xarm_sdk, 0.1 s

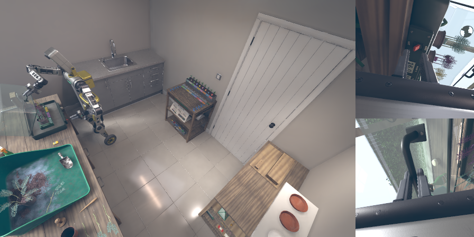R 510 -22 387, 90 -7 -43, -42 8 -90, 12. L 293 171 36, 94 -30 -14, 14 -2 99, 22. Base. Camera 489 1828 1475, -57 -38 -73, -64 76 11
right.set_servo_cartesian([510.3, -22.0, 386.8, -115.2, 2.3, -95.8])
right.set_gripper_position(92)
left.set_servo_cartesian([293.3, 171.0, 36.4, 98.1, 1.1, 72.2])
left.set_gripper_position(174)
base.move(0.0, 0.0, 0.0)

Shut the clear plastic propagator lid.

right.set_servo_cartesian([464.2, -14.1, 354.4, -117.5, 1.2, -97.5])
right.set_gripper_position(67)
left.set_servo_cartesian([293.3, 170.9, 36.5, 98.2, 1.1, 72.2])
base.move(-0.1, 0.0, 0.0)
